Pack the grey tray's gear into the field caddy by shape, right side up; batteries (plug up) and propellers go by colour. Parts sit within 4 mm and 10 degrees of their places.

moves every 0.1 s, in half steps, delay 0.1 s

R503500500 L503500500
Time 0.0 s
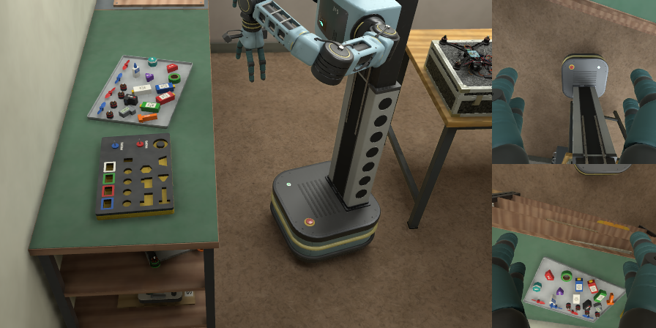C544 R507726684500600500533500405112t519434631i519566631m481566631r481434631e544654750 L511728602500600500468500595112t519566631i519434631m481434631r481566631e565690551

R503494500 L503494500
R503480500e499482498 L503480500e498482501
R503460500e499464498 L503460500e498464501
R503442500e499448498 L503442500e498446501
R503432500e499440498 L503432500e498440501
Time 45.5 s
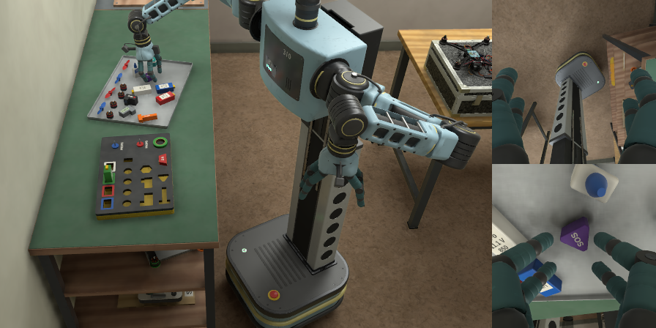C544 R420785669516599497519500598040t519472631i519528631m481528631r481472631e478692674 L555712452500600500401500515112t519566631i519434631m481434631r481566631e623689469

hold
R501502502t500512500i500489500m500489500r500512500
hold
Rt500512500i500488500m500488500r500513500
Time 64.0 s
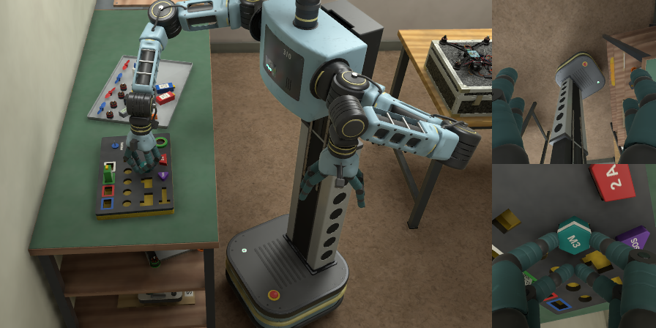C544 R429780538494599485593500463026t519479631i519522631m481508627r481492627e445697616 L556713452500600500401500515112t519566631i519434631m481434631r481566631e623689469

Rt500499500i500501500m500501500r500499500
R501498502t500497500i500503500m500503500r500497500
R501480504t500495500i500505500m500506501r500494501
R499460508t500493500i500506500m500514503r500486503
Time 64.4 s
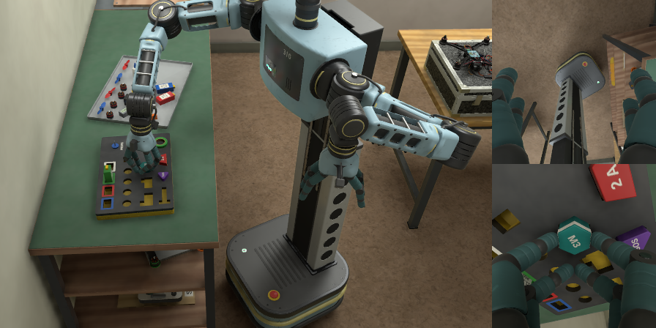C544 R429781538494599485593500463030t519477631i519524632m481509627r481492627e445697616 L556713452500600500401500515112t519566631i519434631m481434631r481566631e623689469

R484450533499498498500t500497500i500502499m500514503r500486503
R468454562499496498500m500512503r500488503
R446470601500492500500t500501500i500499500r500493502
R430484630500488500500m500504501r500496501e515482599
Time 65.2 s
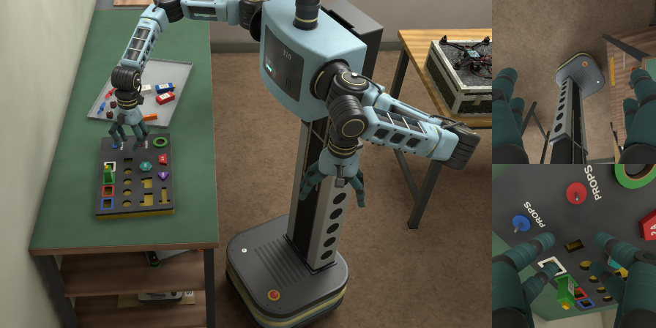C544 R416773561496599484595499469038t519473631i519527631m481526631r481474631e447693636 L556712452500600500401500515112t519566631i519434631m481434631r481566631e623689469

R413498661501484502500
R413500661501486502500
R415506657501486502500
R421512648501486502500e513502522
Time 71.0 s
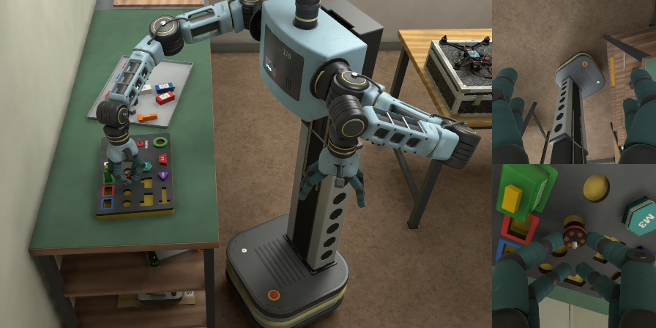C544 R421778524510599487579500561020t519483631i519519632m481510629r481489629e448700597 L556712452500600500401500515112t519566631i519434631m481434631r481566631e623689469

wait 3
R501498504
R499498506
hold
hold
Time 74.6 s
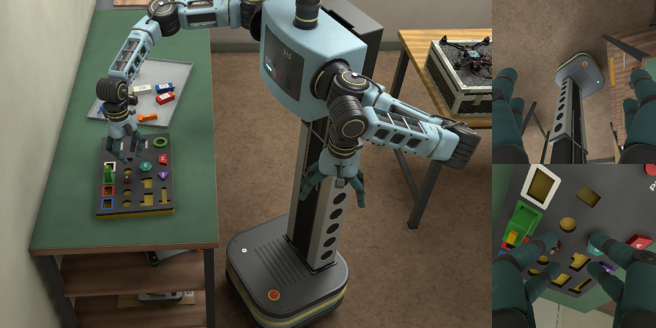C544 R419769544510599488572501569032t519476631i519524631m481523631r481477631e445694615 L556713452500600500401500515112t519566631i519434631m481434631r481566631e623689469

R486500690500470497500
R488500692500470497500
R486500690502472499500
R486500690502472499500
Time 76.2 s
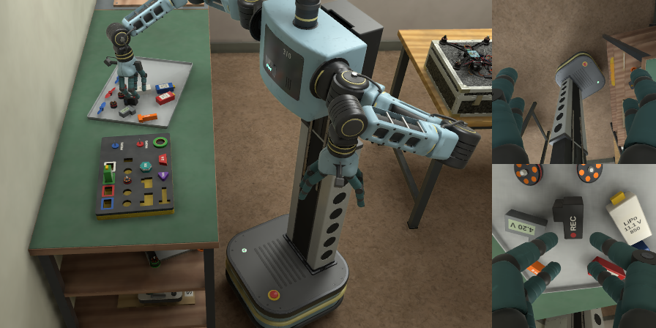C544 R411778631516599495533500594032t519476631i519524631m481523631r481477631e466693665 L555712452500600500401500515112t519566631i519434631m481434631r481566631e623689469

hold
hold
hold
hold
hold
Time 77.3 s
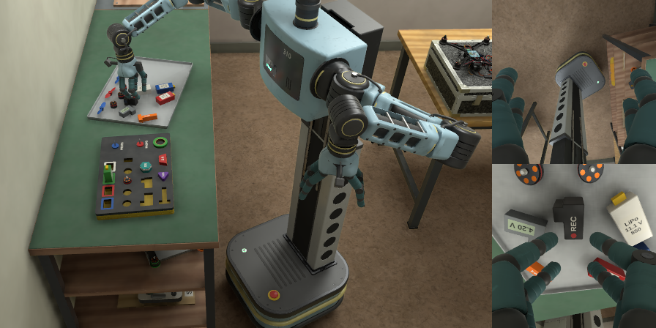C544 R411778631515599495533500594032t519476631i519524631m481523631r481477631e466693665 L555712452500600500401500515112t519566631i519434631m481434631r481566631e623689469

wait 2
R503512500
R503526500
R503534500
R503534500e488502489
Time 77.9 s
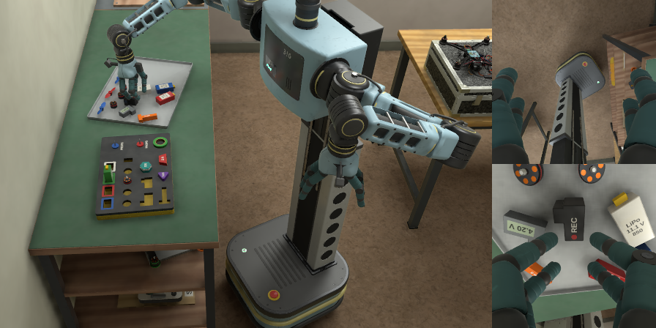C544 R411779631515599495533500594032t519476631i519524631m481523631r481477631e465693665 L556712452500600500401500515112t519566631i519434631m481434631r481566631e623689469

hold
R501512502
hold
hold
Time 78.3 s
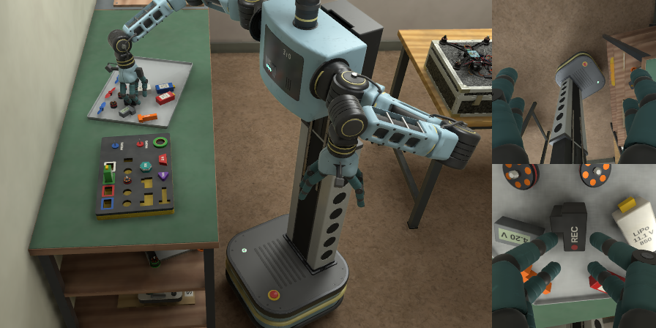C544 R411784631515599495533500594032t519476631i519524631m481523631r481477631e464694663 L555712452500600500401500515112t519566631i519434631m481434631r481566631e623689469

hold
hold
R502500499t500512500i500489500m500489500r500512500
R502502499
R503502500t500506500i500489500m500490500
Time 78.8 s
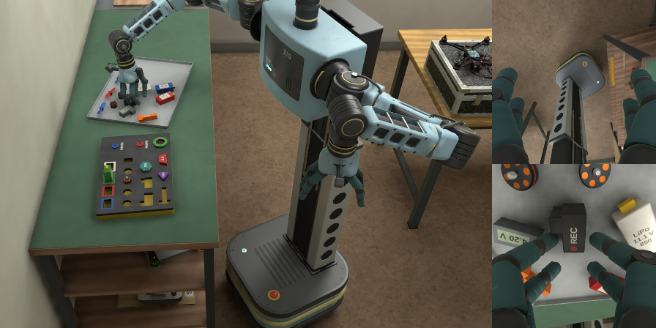C544 R411784631515599495533500594031t519477631i519524631m481523631r481477631e464694663 L555712452500600500401500515112t519566631i519434631m481434631r481566631e623689469

Rt500500499i500501500
Rt500505498i500495498m500498499r500502499
R503498500t500509497i500490496m500494497r500506497
R503482498t500512496i500485494m500490495r500510495
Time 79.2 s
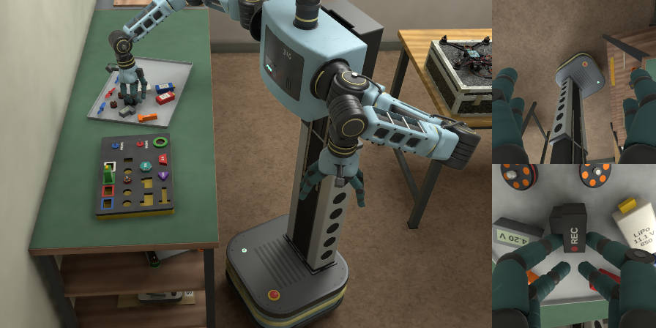C544 R411784631515599495533500594019t519483631i519519632m481512631r481488631e464694663 L556712452500600500401500515112t519566631i519434631m481434631r481566631e623689469

R503462490500504500500r500509496
R509438467500510500500i500485494
R514422436500520500500
R524422395500530500500
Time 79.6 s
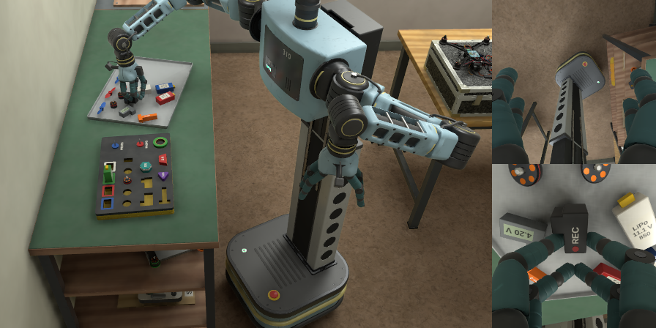C544 R411780630515599495534500594017t519485631i519518631m481507628r481494628e465693664 L555712452500600500401500515112t519566631i519434631m481434631r481566631e623689469

R530432365500538500500
R536452343500544500500
R537470330499548498500
R539484326499550498500
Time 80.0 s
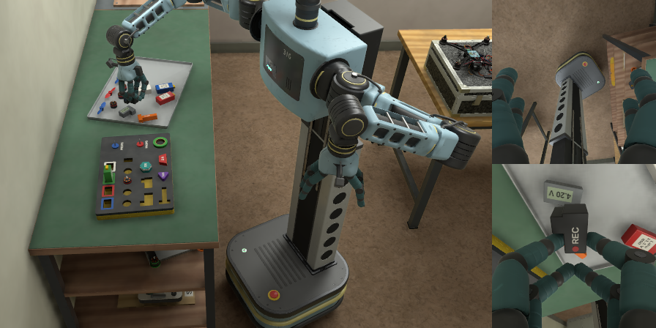C544 R415770612513599493550500587017t519485631i519518631m481507628r481494628e463691663 L556712452500600500401500515112t519566631i519434631m481434631r481566631e623689469

R540492323497552500500e443498425
R543496324498552501500
R542498322498552501500
R542498322498552501500
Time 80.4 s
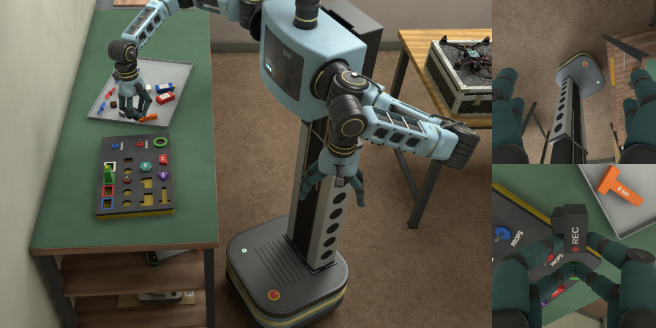C544 R421768586511599490571500571017t519485631i519518631m481507628r481494628e455691653 L555712452500600500401500515112t519566631i519434631m481434631r481566631e623689469

R542498322497552500500
R542498322497552500500
R542498322497552500500e465504363
R540498323498552501500
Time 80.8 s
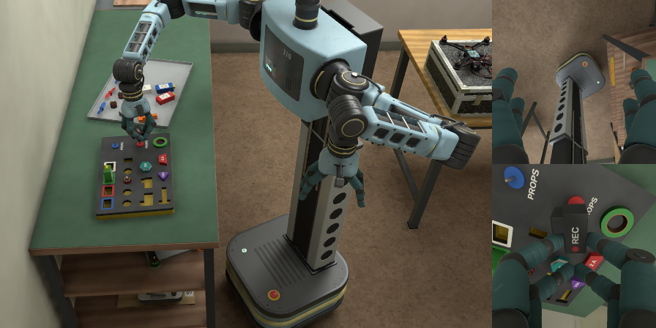C544 R427768559508599487587500550017t519485631i519518631m481507628r481494628e447692636 L556712452500600500401500515112t519566631i519434631m481434631r481566631e623689469

R539500326498552501500
R536510343498546501500
R533522365498540501500
R522534409498528501500
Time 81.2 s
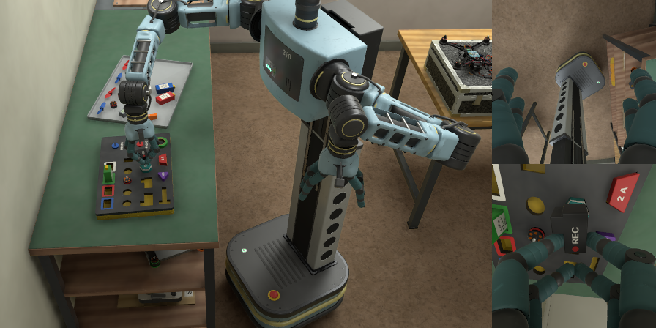C544 R433769533504599486597500525017t519485631i519518631m481507628r481494628e445693613 L556713452500600500401500515112t519566631i519434631m481434631r481566631e623689469

R513540449
R503536481
R502526496
hold
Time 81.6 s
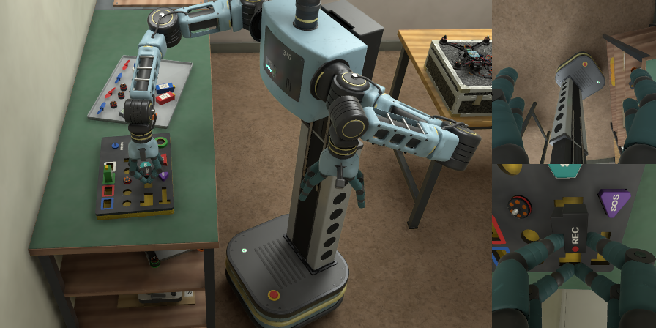C544 R436773521502599485599500514017t519485631i519518631m481507628r481494628e446697602 L556713451500600500401500515112t519566631i519434631m481434631r481566631e623689469

R500506503
hold
hold
hold
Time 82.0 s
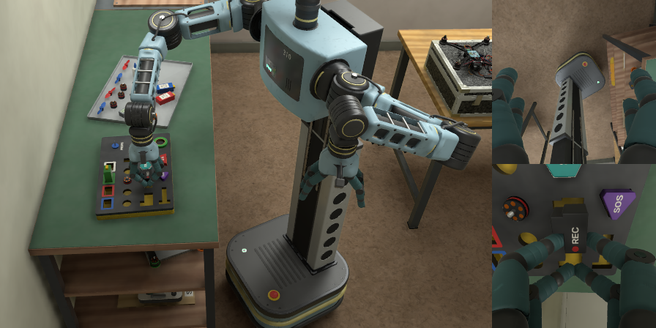C544 R436776521502599485599500513017t519485631i519518631m481507628r481494628e447698601 L556713452500600500401500515112t519566631i519434631m481434631r481566631e623689469

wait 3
R501498504
hold
hold
R501498504
hold
hold
R500500503503500500500
R498504501508502501500
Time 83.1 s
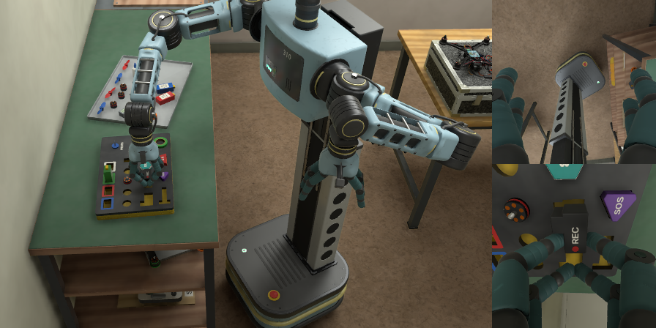C544 R435776521502599484599500513017t519485631i519518631m481507628r481494628e446698602 L556713452500600500401500515112t519566631i519434631m481434631r481566631e623689469

R498506501511502502500
R498510501
R501512502
R501512502
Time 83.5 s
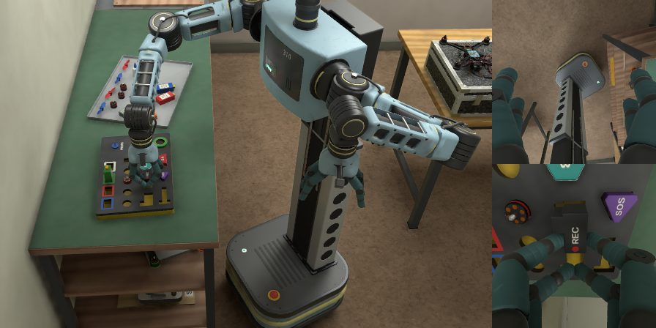C544 R435777521501599489599500513017t519485631i519518631m481507628r481494628e447698599 L556713451500600500401500515112t519566631i519434631m481434631r481566631e623689469

R502512503
R500512503
R500510503
hold
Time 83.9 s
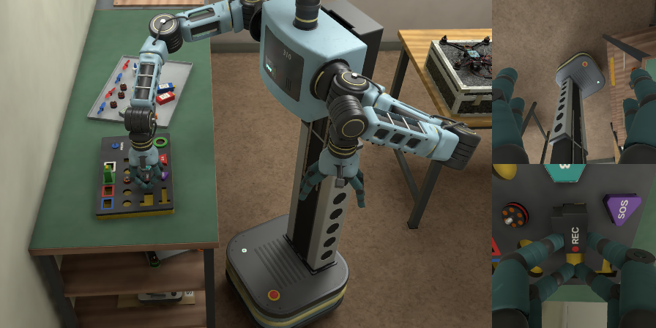C544 R435779521501599490599500513017t519485631i519518631m481507628r481494628e447699598 L556713452500600500401500515112t519566631i519434631m481434631r481566631e623689469

hold
R502500503
Rt500509497i500484494
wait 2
R501500502t500505498i500492497m500498499r500502499
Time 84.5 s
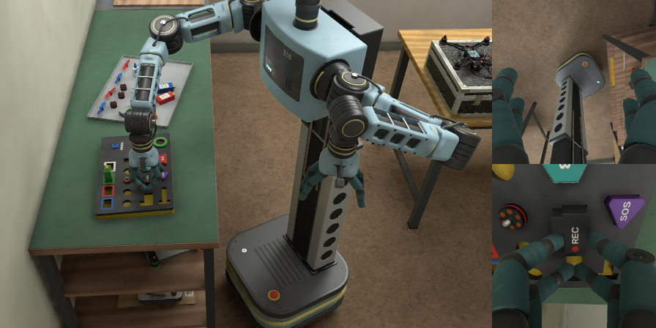C544 R435780521501599489599500513017t519485631i519518631m481507628r481494628e448700598 L556713452500600500401500515112t519566631i519434631m481434631r481566631e623689469

R501502502t500501500i500501500m500501500r500501500
Rt500498500i500502500m500502500r500498500
R501496504t500496500i500504500m500504500r500496500
R501480504t500491499i500508499m500511501r500487501
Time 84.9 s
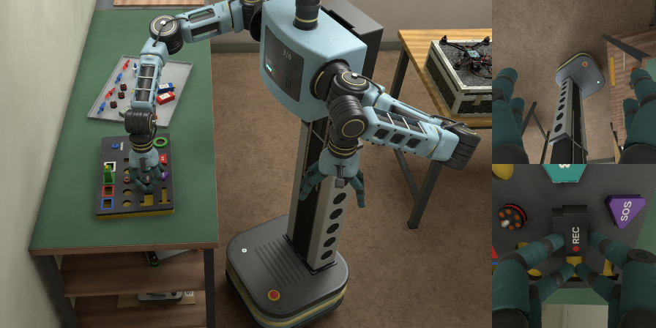C544 R435781521501599489599500513020t519484631i519520632m481508628r481493628e448700598 L556713451500600500401500515112t519566631i519434631m481434631r481566631e623689469

R500460507t500492500m500513502r500486502
R492448523498506501500t500495500i500502500m500512502r500488502
R480444548497510500500t500499500r500492502
R463458590494520499500i500498500
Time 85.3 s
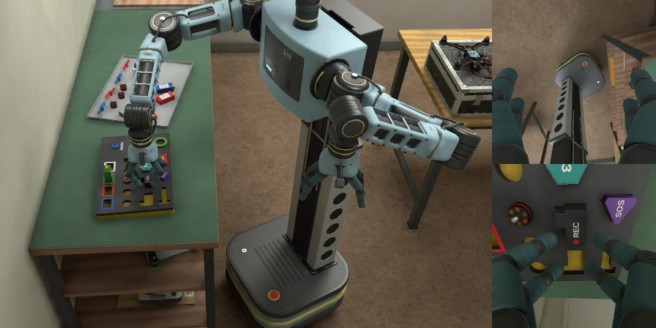C544 R434775522500599489599501511035t519475631i519526631m481521630r481479630e447698600 L556713451500600500401500515112t519566631i519434631m481434631r481566631e623689469

R448474624492526499500m500503501
R436490650490532500500e496482642
R433496659490534500500r500499500
R433500662490534500500
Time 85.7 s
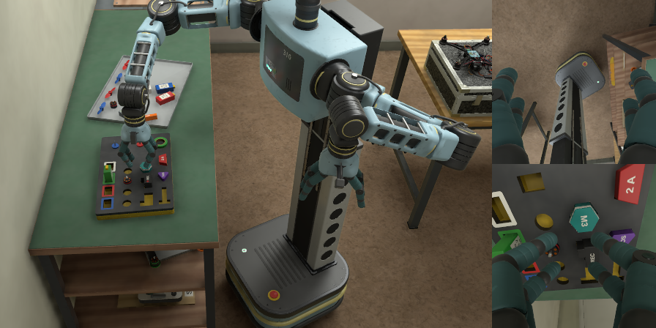C544 R426771539499599485600501498033t519476631i519525631m481524631r481476631e445694616 L556713452500600500401500515112t519566631i519434631m481434631r481566631e623689469

R433500662490534500500
R433500662491536501500
R433500662491536501500
R433500662490536502500
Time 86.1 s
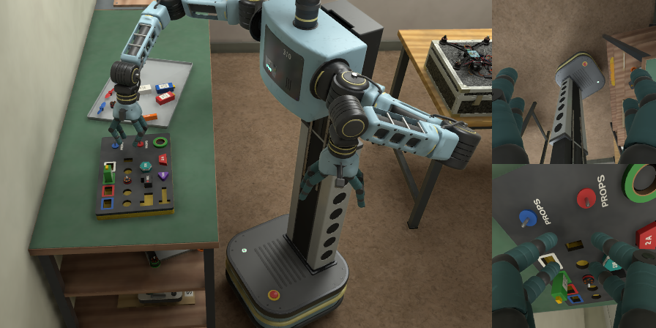C544 R415771563496598480598500480033t519476631i519525631m481524631r481476631e448693638 L556713452500600500401500515112t519566631i519434631m481434631r481566631e623689469

R431500663490536502500
R431500663491536504500
R431500663492536506500e550492572
R433500662492536506500
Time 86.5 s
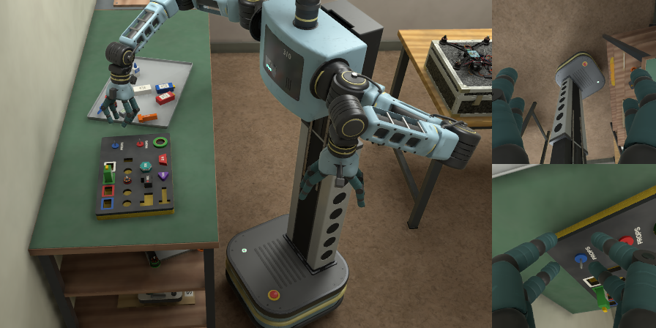C544 R404771587490597476593500462033t519476631i519525631m481524631r481476631e456693654 L556712452500600500401500515112t519566631i519434631m481434631r481566631e623689469

R433500659492534506500
R435506655492534506500
R438516646493532505500
R452530619495526506500
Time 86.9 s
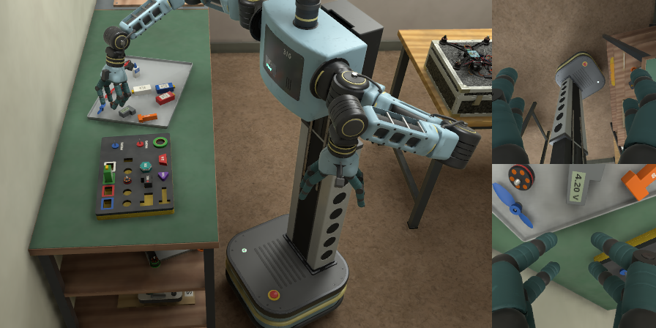C544 R394772611484595473584499446033t519476631i519525631m481524631r481476631e463692662 L556712452500600500401500515112t519566631i519434631m481434631r481566631e623689469

R464542588496520505500
R479542554
R489536527
R498522511
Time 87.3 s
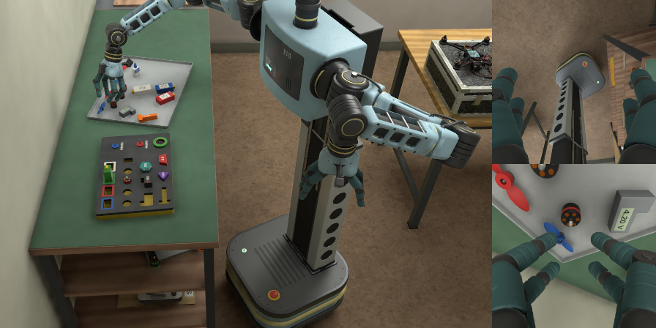C544 R388778624479594473579499438033t519476631i519525631m481524631r481476631e464694664 L555712452500600500401500515112t519566631i519434631m481434631r481566631e623689469

hold
hold
hold
hold
hold
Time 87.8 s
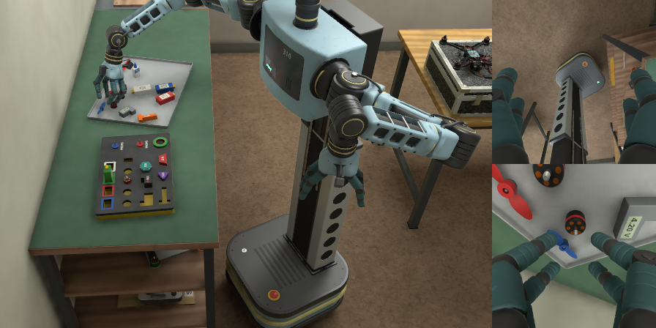C544 R387780625479594473578500438033t519476631i519525631m481524631r481476631e464694663 L556712452500600500401500515112t519566631i519434631m481434631r481566631e623689469

hold
R502498496
hold
hold
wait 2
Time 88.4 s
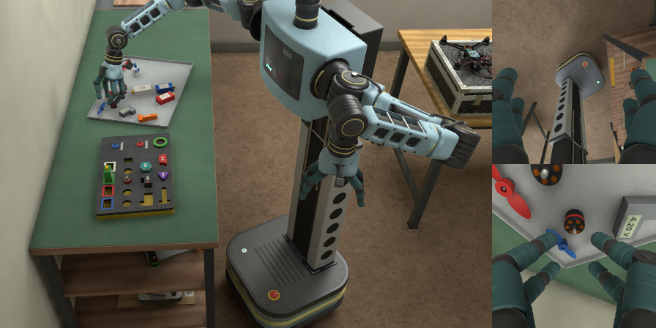C544 R387780624479594473578500438033t519476631i519525631m481524631r481476631e464694663 L556712452500600500401500515112t519566631i519434631m481434631r481566631e623689469

R503512500
R503524500
R503532500
R503528500
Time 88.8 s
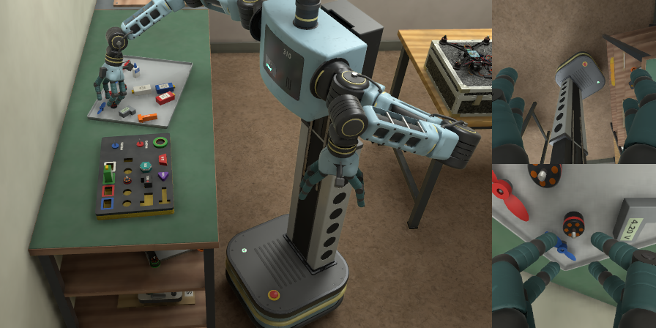C544 R387782624479594473578500438033t519476631i519525631m481524631r481476631e463695663 L556712452500600500401500515112t519566631i519434631m481434631r481566631e623689469

R503518500
R503510500
hold
hold
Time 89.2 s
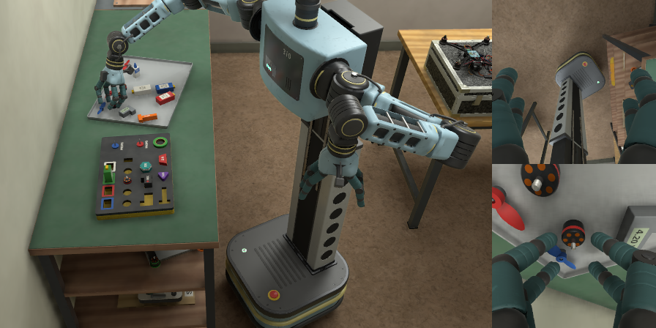C544 R388785624479594473578500438033t519476631i519525631m481524631r481476631e462696661 L555712452500600500401500515112t519566631i519434631m481434631r481566631e623689469

hold
Rt500506500i500494500m500494500r500506500
R502502499t500512500i500488500m500488500r500512500
Rt500512500i500488500m500488500r500512500
Rt500501499i500498499m500498499r500502499
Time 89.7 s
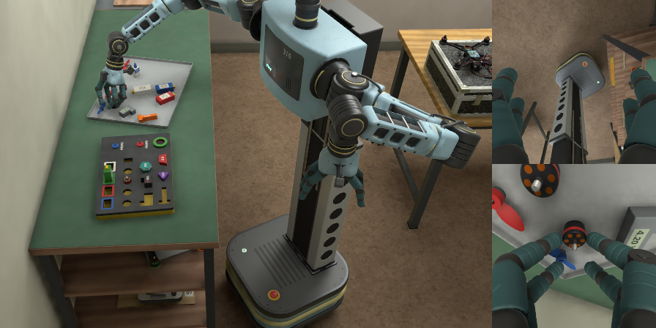C544 R388785624479594473578500438021t519482631i519519631m481517631r481483631e462696661 L556712452500600500401500515112t519566631i519434631m481434631r481566631e623689469

Rt500502498i500494497m500497498r500503498
R501498502
R502480499t500506499i500491498m500495499r500505499
R504456495i500492498m500496499r500504499
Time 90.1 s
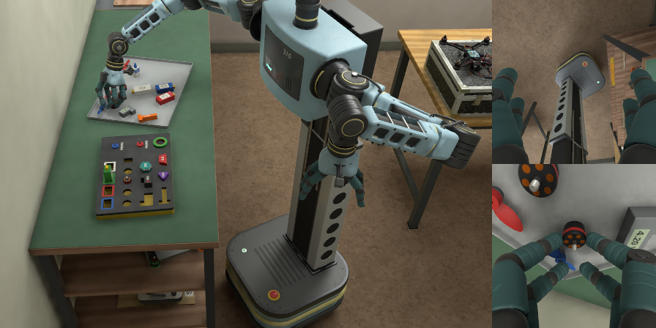C544 R388785624479594473578500438020t519482631i519519631m481513630r481487630e462696661 L555712452500600500401500515112t519566631i519434631m481434631r481566631e623689469

R511428470500502500500
R519408443500504500500
R531402405500508500500
R538406373500510500500
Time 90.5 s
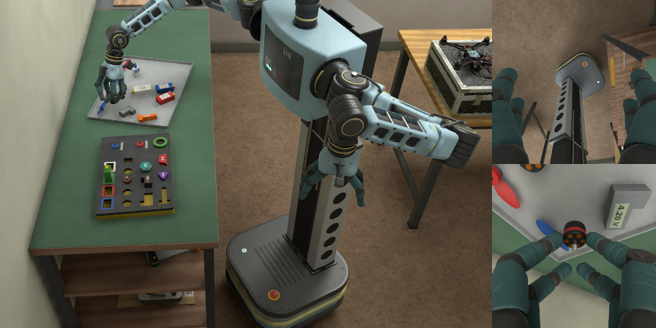C544 R389775619478594474577500437020t519483631i519519631m481510629r481490629e464694664 L556712452500600500401500515112t519566631i519434631m481434631r481566631e623689469

R545422349500512500500e476480480
R550438334500512500500
R552458327500514500500
R554474323500514500500
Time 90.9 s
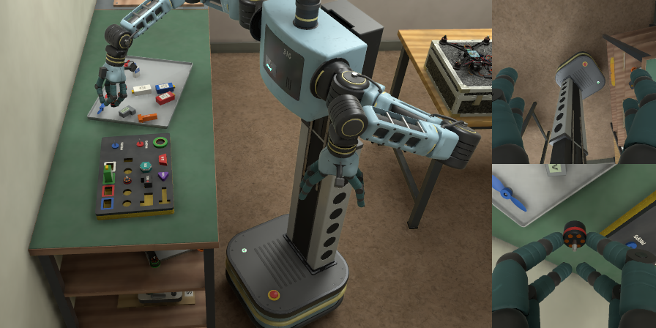C544 R395764597476594475573501432020t519483631i519519631m481510629r481490629e463691662 L556712452500600500401500515112t519566631i519434631m481434631r481566631e623689469

R556486322499514498500
R556492319497514500500
R556496319497514500500e437500378
R556498319498514501500e442498365
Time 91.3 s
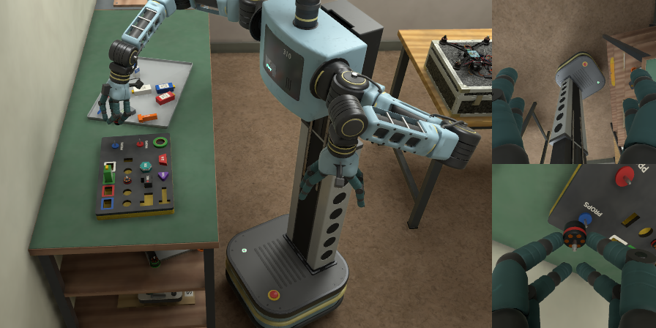C544 R404762570475594478568501427020t519483631i519519631m481510629r481490629e454690650 L556712452500600500401500515112t519566631i519434631m481434631r481566631e623689469

R556498319498514501500
R553504328498514501500
R542538371
R527572423
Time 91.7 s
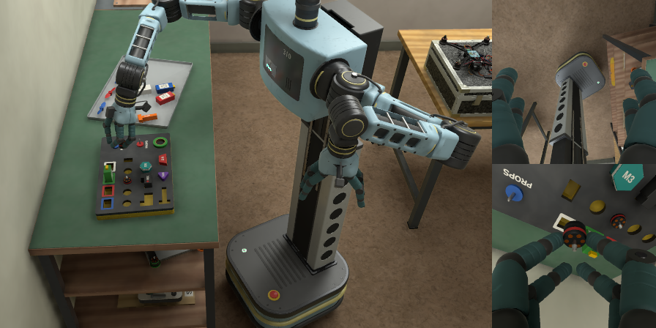C544 R412762543473594479562501422020t519483631i519519631m481510629r481490629e446690629 L556713452500600500401500515112t519566631i519434631m481434631r481566631e623689469

R513588469
R505578494
R502556503
R502534506
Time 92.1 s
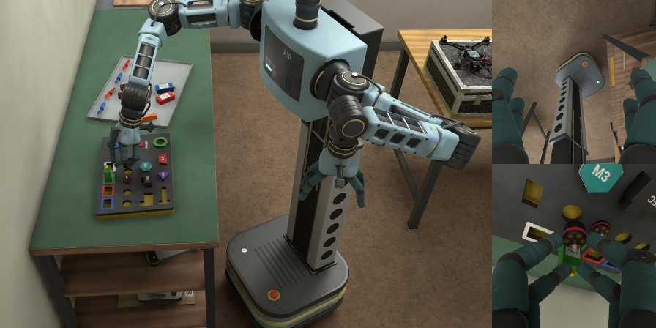C544 R414774536473594479561500421020t519483631i519519631m481510629r481490629e445696619 L556712452500600500401500515112t519566631i519434631m481434631r481566631e623689469

R501518504
hold
hold
hold
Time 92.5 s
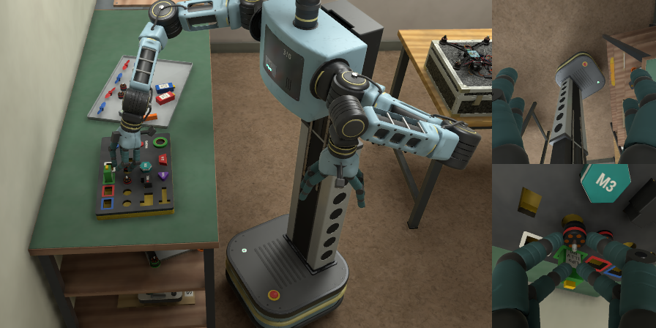C544 R414777537473594479561500421020t519483631i519519631m481510629r481490629e445698618 L556713452500600500401500515112t519566631i519434631m481434631r481566631e623689469

hold
hold
hold
R501498504
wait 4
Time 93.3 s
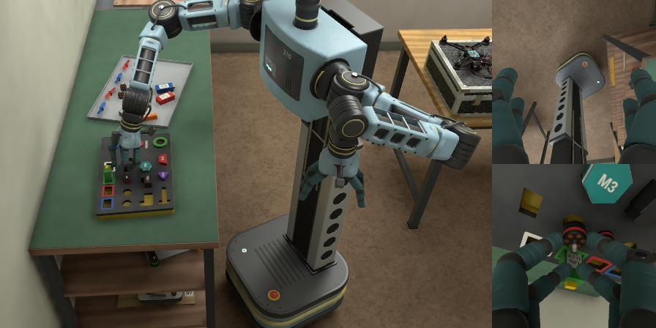C544 R414777537473594479561500421020t519483631i519519631m481510629r481490629e445698619 L556713452500600500401500515112t519566631i519434631m481434631r481566631e623689469

hold
R501502504501500502500
R501504504
R501508504
R501510502501500502500e500498493
R501510502
R501510502
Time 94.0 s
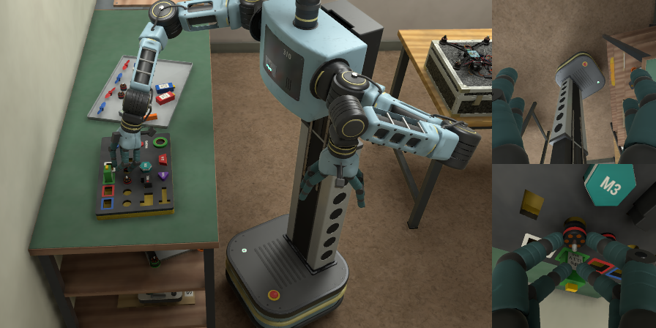C544 R414778537472594480561501421020t519483631i519519631m481510629r481490629e445699618 L556713452500600500401500515112t519566631i519434631m481434631r481566631e623689469

R501510502
R500510503
hold
hold
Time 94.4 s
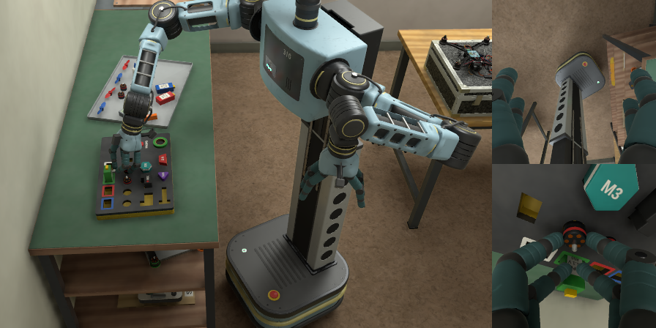C544 R414780537472594480561501421020t519483631i519519631m481510629r481490629e445699617 L556713452500600500401500515112t519566631i519434631m481434631r481566631e623689469

R502500503
hold
hold
hold
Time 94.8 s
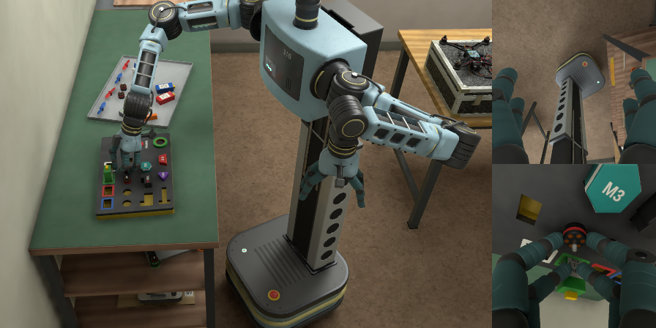C544 R414780537472594480561502421020t519483631i519519631m481510629r481490629e445699617 L556713452500600500401500515112t519566631i519434631m481434631r481566631e623689469

R501500502t500503499i500496499
R500502503t500501500i500501500
Rt500498500i500502500m500502500r500498500
R501498502t500495500i500504500m500505500r500495500
R502482503t500493500i500505500m500509501r500491501
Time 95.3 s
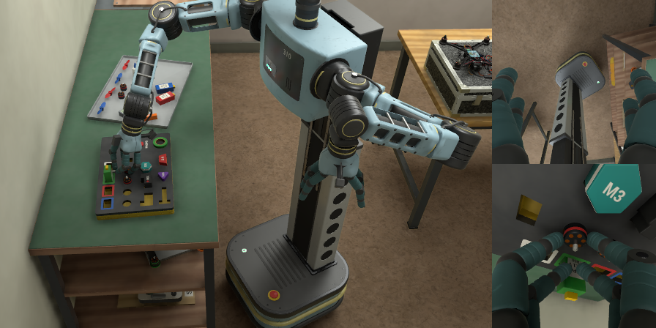C544 R414781537472594480561502421022t519482631i519521631m481510629r481490629e445699617 L556713452500600500401500515112t519566631i519434631m481434631r481566631e623689469

R502464510502502499500t500495500i500505500m500509502r500491502
R506452540504506495500t500498500i500501500m500508502r500492502
R512450572506510491500
R517462612508514487500i500498500
